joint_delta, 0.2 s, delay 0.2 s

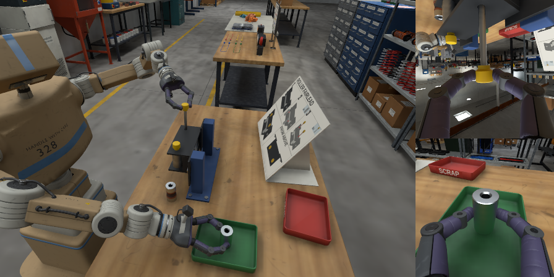R joints 100 19 -126 46 0 -10 -149, 798 -236 39, 94 20 -28, 21 -98 0, 27, tips 0 -22 145, 0 22 146. L joints 108 36 -62 87 -60 0 9, 589 111 241, 62 -67 -41, 73 68 1, 19, tips 0 17 145, 0 -18 146. Torso joints 322. Base. Camera 816 -610 627, -16 80 -57, 98 21 3

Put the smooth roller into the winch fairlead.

R599558509656451450505485t500526488i500462480 L500501501502500499501485t500474487i500537479 B500500500
